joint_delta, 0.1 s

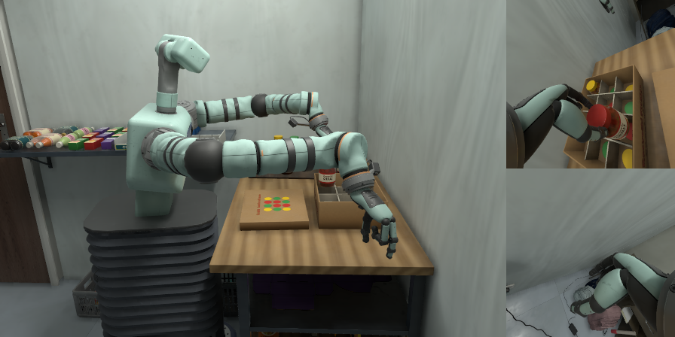R joints 74 91 -64 81 94 -99 113, 531 -585 142, 0 1 -100, 33 -94 -1, 38, tips 12 5 104, 13 73 105, 5 37 62. L joints 98 33 -66 81 102 -73 36, 563 -69 161, 0 0 -100, -59 81 0, 25, tips 14 -14 105, 14 -64 105, 5 -38 53. Torso joints 211. Base. Camera 245 -1281 546, 6 95 -31, 100 -8 -4

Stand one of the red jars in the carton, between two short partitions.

R500501500501500500501501t500500500i500499500m500500500 L471496491510464525498485t502480496i501519496m500500500 B500500500
